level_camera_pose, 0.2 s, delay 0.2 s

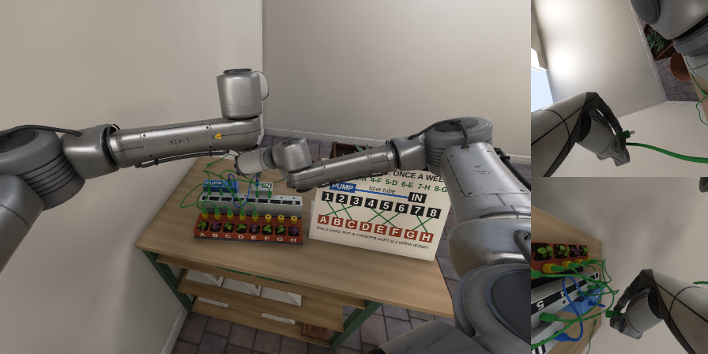R -69 484 576, -21 66 72, -97 -3 -26, 0, tips 17 39 134, 19 61 136, 7 49 67, -11 47 60. L -75 242 604, -57 39 72, -77 4 -64, 0, tips 18 -39 122, 19 -60 123, 7 -49 68, -11 -47 60. Base. Head -19 42. Camera 715, 0 67 74, 100 0 0
R483621394479566572403497474000t500500500i500500500m500500500r500500500 L481561401443539572423504436000t500500500i500500500m500500500r500500500 B500500500 E500500

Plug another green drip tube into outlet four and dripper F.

R487632382468566568408494462000t505537482i507463479 L481582397438541567428504431000t502472485i505523485 E501500
